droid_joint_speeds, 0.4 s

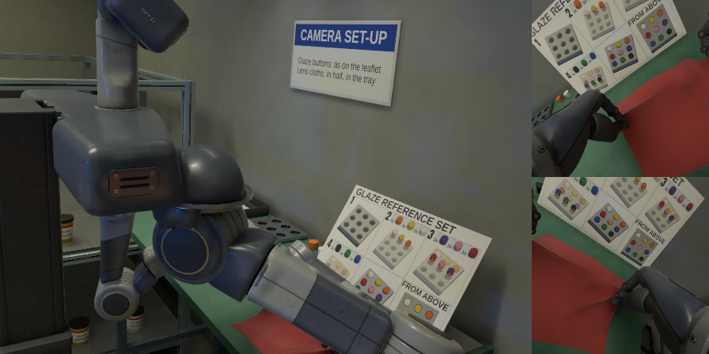R joints 48 69 -110 122 24 -78 89, 412 -110 55, 1 8 -100, 100 -5 1, 0, tips 10 63 117, 22 41 122, 5 75 124, -10 43 56, -22 42 51. L joints 24 5 -45 120 -4 -87 20, 421 96 54, 0 -8 -100, -100 4 -1, 0, tips 13 -50 119, 21 -40 122, 8 -60 123, -10 -43 56, -22 -42 51. Torso joints 605. Base. Camera -183 -779 627, 52 82 -26, 85 -52 6

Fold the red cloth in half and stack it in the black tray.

[0.00, 0.01, 0.03, 0.01, 0.03, -0.02, -0.01, 0.99, 0.000, 0.000, 0.000, 0.000, 0.000, 0.000, 0.000, 0.000, 0.000, 0.000, 0.000, 0.000, 0.000, 0.000, 0.000, -0.01, 0.03, 0.00, 0.01, 0.01, -0.04, 0.02, 1.00, 0.000, 0.000, 0.000, 0.000, 0.000, 0.000, 0.000, 0.000, 0.000, 0.000, 0.000, 0.000, 0.000, 0.000, 0.000, 0.000, 0.000, 0.000, 0.000]
